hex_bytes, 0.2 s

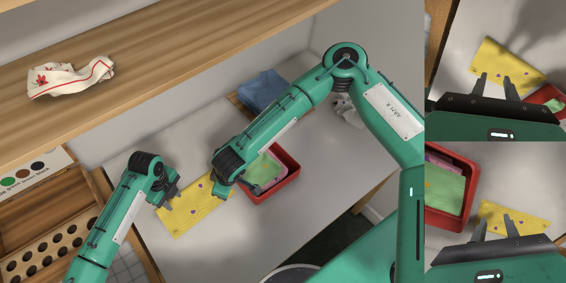R -19 851 416, -10 99 13, -38 9 -92, 40. L -180 851 383, 17 98 -3, 49 -6 87, 39. Base. Camera 938, -5 81 58, 100 7 0

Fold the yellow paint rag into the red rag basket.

7BB8707FF7E1803995A3E8938CA7E985C7C68A7A49800800800
